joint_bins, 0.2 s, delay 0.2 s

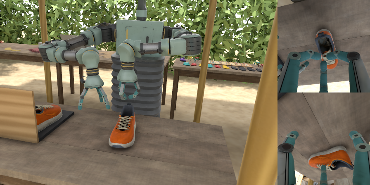R joints 69 44 -81 121 104 -102 -13, 431 -158 110, 8 13 -99, -49 87 7, 142, tips 0 -82 147, 71 41 146, -71 41 147. L joints 90 13 -97 104 118 -100 47, 432 -6 155, 0 0 -100, -26 97 0, 17, tips 0 16 132, 14 -8 132, -14 -8 132. Torso joints 398. Base. Camera 1448 172 535, -94 -11 -32, -13 99 5

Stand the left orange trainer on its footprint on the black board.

141 107 119 118 139 120 158 255 128 128 128 128 128 128 128 128 128 127 152 133 137 130 122 94 30 128 128 128 128 128 128 128 128 128 128 128 128 128
